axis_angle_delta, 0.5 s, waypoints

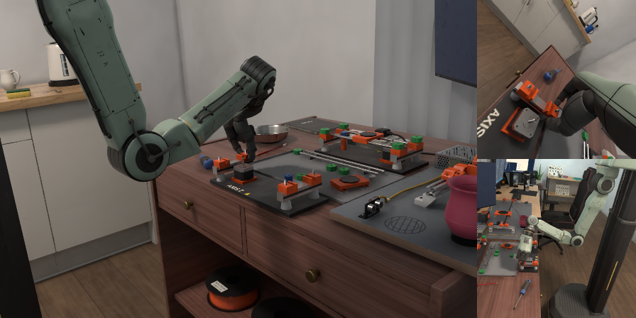R 531 169 72, 24 3 -97, -2 100 2, 19, tips 20 30 149, 20 83 150, 8 52 88, -13 48 79. Base. Camera -92 -809 412, 50 81 -30, 84 -54 -6

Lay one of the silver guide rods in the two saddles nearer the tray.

position: 2.7 -1.7 3.7; rotation: 0.17 0.09 -0.98 11.3; gripper: 1.2; thumb: 0.0 0.4 0.0; index: 0.1 -0.7 0.0; middle: 0.0 0.0 0.1; ring: 0.0 0.0 0.1
base: 0.0 0.0 0.1
